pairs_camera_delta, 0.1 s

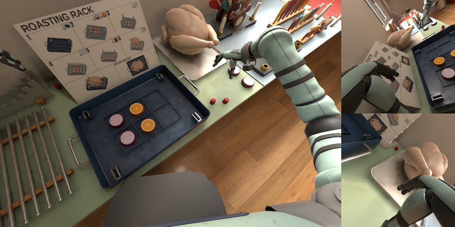R 226 -187 580, -3 47 88, -62 -70 35, 80, tips 13 -7 104, 18 85 105, 3 86 105. L -405 -82 323, 17 47 86, -55 77 -32, 80, tips 13 7 104, 18 -86 105, 3 -85 105. Base. Head -6 50. Camera 513, 2 -46 -89

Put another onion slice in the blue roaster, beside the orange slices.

R: position x=+44 y=-26 z=+20 rotation rx=+0.3 ry=+3.7 rz=+6.0 grip=+1 thumb thumb_x=+0 thumb_y=+0 thumb_z=+0 index index_x=+0 index_y=+1 index_z=+0 middle middle_x=+0 middle_y=+0 middle_z=+0 | L: position x=+0 y=+0 z=+0 grip=-1 thumb thumb_x=+0 thumb_y=+0 thumb_z=+1 index index_x=+0 index_y=+0 index_z=+0 middle middle_x=+0 middle_y=+0 middle_z=+0 | base forward=+0 left=+0 turn_left=+0.0
